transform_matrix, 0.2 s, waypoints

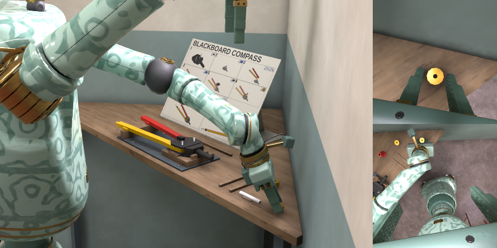R 472 -86 444, 0 0 -100, -10 -100 0, 110. L 599 -60 21, 42 -10 -90, -27 -96 -2, 36. Base. Camera 169 -1223 662, 17 93 -34, 98 -17 0
right matrix: 0.995 -0.096 -0.003 0.472 -0.096 -0.995 -0.001 -0.086 -0.003 0.001 -1.000 0.444; gripper: 0.110
left matrix: 0.867 -0.272 0.417 0.599 -0.255 -0.962 -0.096 -0.060 0.427 -0.023 -0.904 0.021; gripper: 0.036
base: 0.000 0.000 0.000

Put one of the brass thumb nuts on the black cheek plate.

left matrix: 0.867 -0.272 0.417 0.600 -0.255 -0.962 -0.097 -0.060 0.427 -0.023 -0.904 0.021; gripper: 0.017
